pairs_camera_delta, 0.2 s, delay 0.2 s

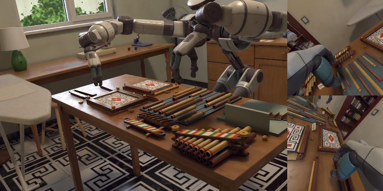R -253 -81 1591, 12 94 32, 16 30 -94, 35, tips 21 31 153, 30 86 154, 6 85 154. L 168 -81 1124, 10 95 31, 82 -25 51, 58, tips 22 -19 153, 30 -97 155, 6 -97 155. Base. Camera 1265, -10 -95 -31

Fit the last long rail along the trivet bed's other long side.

R: position x=-58 y=+4 z=+19 rotation rx=+3.4 ry=+30.9 rz=+11.1 thumb thumb_x=+0 thumb_y=+0 thumb_z=+0 middle middle_x=+0 middle_y=+0 middle_z=+0 | L: position x=+0 y=+0 z=+0 grip=-1 thumb thumb_x=+0 thumb_y=+0 thumb_z=+0 index index_x=+0 index_y=+0 index_z=+0 middle middle_x=+0 middle_y=+0 middle_z=+0
